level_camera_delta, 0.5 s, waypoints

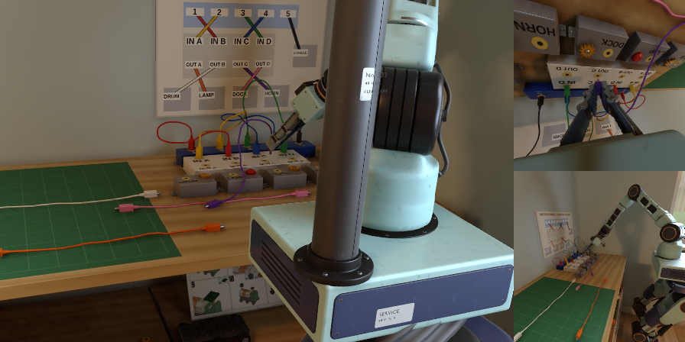R 70 411 1371, -53 74 41, -62 -1 -78, 12. Base. Camera 501, 2 34 94, 100 -6 0

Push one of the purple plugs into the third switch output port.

R488506510500500500488 B499500500
